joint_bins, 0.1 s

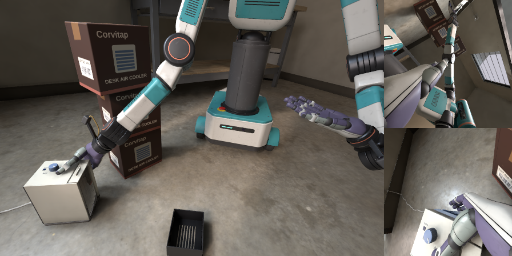R joints 55 1 75 34 66 13 24, 575 -538 141, 81 -46 -36, -57 -51 -65, 93, tips 11 -14 119, 22 108 117, 4 109 121, -12 110 117, -28 105 96. L joints 25 31 -20 69 151 -111 77, 419 187 457, 4 -35 94, 33 89 32, 27, tips 56 -104 74, 27 -141 92, 5 -150 97, -17 -142 92, -40 -121 80. Torso joints 9. Camera 919 -44 575, -85 -19 -49, -24 97 5

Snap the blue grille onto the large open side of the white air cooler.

130 125 135 134 130 124 118 255 129 127 128 128 128 128 128 128 128 128 128 128 128 128 128 128 128 128 128 128 128 128 73 128 128 128 128 128 128 128 128 128 128 128 128 128 128 128 128
